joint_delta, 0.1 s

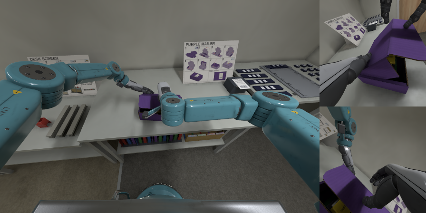R joints 79 20 -90 117 6 -93 89, 525 -10 192, 48 3 -88, 87 6 48, 44, tips 15 18 124, 21 76 125, 4 77 125. L joints 97 17 -126 45 -27 52 137, 598 125 84, -34 -8 -94, -59 79 15, 30, tips 56 -104 74, 27 -145 95, 4 -154 102. Torso joints 288. Base. Head 0 50. Camera 152 0 559, 64 0 -77, 0 -100 0

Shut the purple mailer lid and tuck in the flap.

R480500480482461517512500t500500500i500500500m500500500 L499496496496497505502499t500501502i499503503m500501501 B500500500 E501500
